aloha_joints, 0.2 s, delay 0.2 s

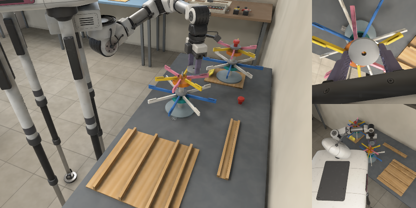R joints -30 108 77 115 68 94 -90, 599 -218 1041, 0 0 -100, 3 -100 0, 57. Torso joints 628. Base. Camera 206 -1047 1538, 20 77 -61, 97 -26 -1
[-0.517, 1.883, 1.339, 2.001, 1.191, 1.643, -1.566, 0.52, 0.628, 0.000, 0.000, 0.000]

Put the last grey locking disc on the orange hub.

[-0.608, 1.877, 1.299, 2.158, 1.165, 1.617, -1.635, 0.42, 0.628, 0.000, 0.000, 0.000]
